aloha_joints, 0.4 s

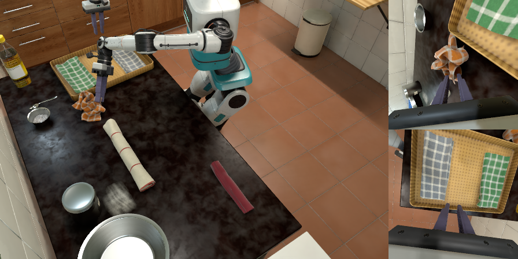R joints 97 40 -91 77 -88 87 -76, 581 -249 902, 13 5 -99, 91 39 14, 24. L joints 98 2 -124 65 77 -88 38, 609 180 812, 30 60 -74, -33 -66 -67, 24. Torso joints 275. Base. Camera 403 1347 1897, -14 -63 -77, -98 21 0
[1.702, 0.038, -2.166, 1.131, 1.342, -1.529, 0.659, 0.19, 1.696, 0.701, -1.586, 1.346, -1.529, 1.525, -1.325, 0.19, 0.275, 0.000, 0.000, 0.000]

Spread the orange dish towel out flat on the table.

[1.703, 0.037, -2.166, 1.131, 1.344, -1.531, 0.659, 0.00, 1.697, 0.701, -1.586, 1.345, -1.529, 1.526, -1.325, 0.19, 0.275, 0.000, 0.000, 0.000]
